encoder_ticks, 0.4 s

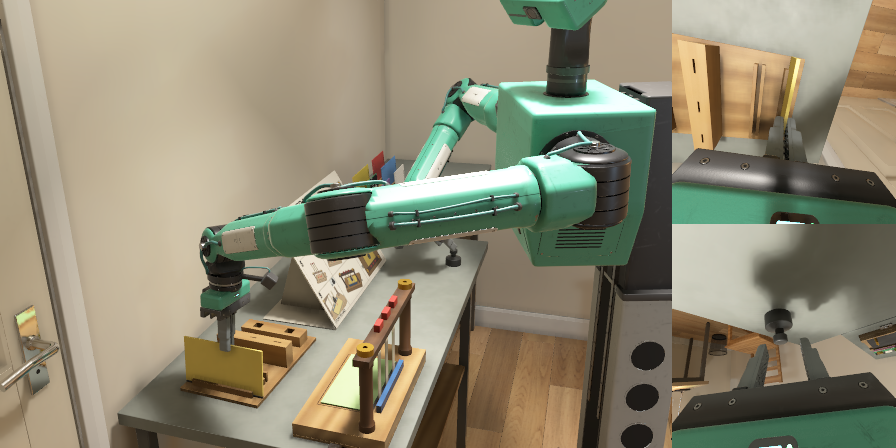R joints 78 82 -126 126 -113 97 13, 210 -504 68, -54 -44 -72, 63 -77 0, 42. L joints 88 16 -111 68 91 -71 32, 709 105 111, 5 10 -99, 35 93 11, 3. Torso joints 689. Base. Camera 424 1290 802, 5 -94 -35, -100 -4 -3
2939,2981,616,3479,767,3155,2199,42,3052,2230,781,2818,3079,1235,2413,3,689,0,0,2048

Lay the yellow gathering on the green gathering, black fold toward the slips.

2939,2981,616,3479,767,3155,2199,42,3061,2233,786,2827,3082,1223,2416,5,689,0,0,2048
